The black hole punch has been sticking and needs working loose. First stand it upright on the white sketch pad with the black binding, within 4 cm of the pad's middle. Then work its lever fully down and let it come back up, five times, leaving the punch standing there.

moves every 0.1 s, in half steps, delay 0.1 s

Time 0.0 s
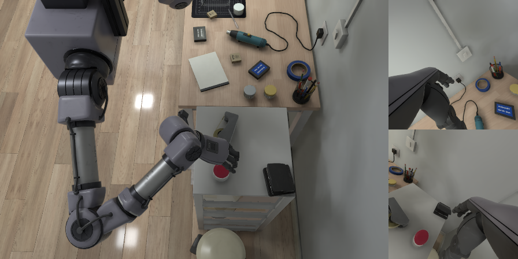C564 R506734344500600500600500496096t515488623i526605624m505606625r484606622l460602603e427701286 L564734523500600500400500504096t515512623i526395624m505394625r484394622l460398603e474732517

hold
B500500497
B500499488
B500498476
B499497464
B499497453
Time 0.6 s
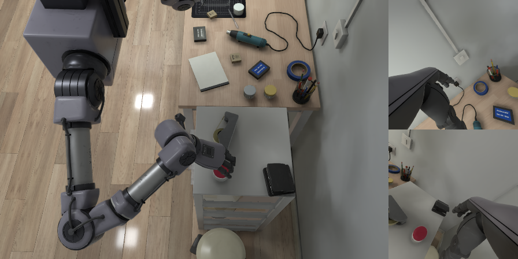C564 R502734339500600500600500491096t515488623i526605624m505606625r484606622l460602603e422701285 L569734515500600500400500509096t515512623i526395624m505394625r484394622l460398603e477732514

B499496443
B499495435
B499495429
B499494424
B499494421
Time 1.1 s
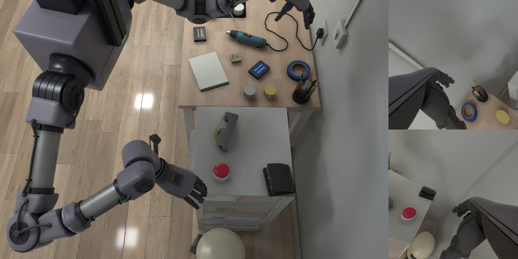C564 R479734318500600500595500468096t515488623i526605624m505606625r484606622l460602603e391701284 L585735474500600500405500532096t515512623i526395624m505394625r484394622l460398603e495732496

B499494422
B499495423
B499495426
B499495432
B499495440
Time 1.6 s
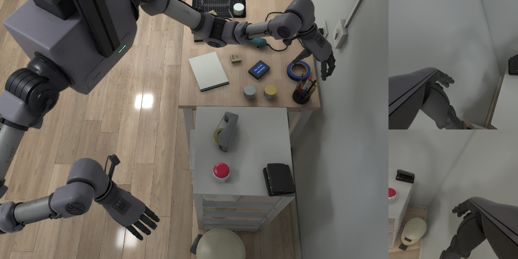C564 R446734300500600500582500443096t515488623i526605624m505606625r484606622l460602603e351701293 L592735420500600500418500557096t515512623i526395624m505394625r484394622l460398603e511732466

B499496447
B499497457
B500498467
B500499481
B500499492
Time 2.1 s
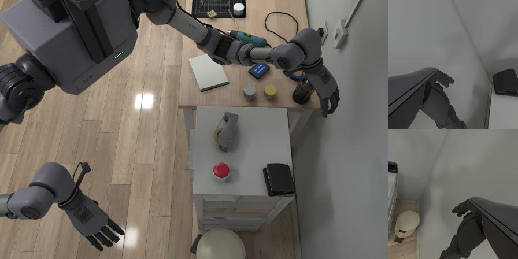C564 R425734294500600500571500430096t515488623i526605624m505606625r484606622l460602603e328701304 L588735389500600500429500570096t515512623i526395624m505394625r484394622l460398603e517732445

hold
hold
hold
hold
hold
L499502498498494505500t500497501i500503501m500503500r500504500l501502501
